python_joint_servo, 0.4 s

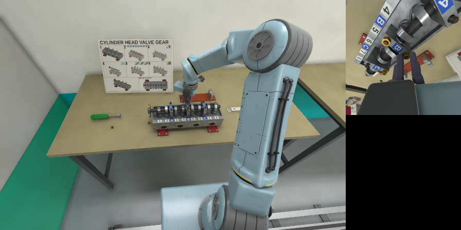R joints 19 34 36 105 -42 58 -132, 550 55 143, 0 0 -100, 56 83 0, 13. Torso joints 490. Base. Camera 17 178 674, 64 -5 -76, -8 -100 0
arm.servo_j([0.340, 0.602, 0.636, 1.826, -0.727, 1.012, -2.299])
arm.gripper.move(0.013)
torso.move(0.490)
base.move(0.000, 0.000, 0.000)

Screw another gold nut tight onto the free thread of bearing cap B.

arm.servo_j([0.282, 0.579, 0.553, 1.830, -0.655, 0.987, -1.973])
arm.gripper.move(0.007)
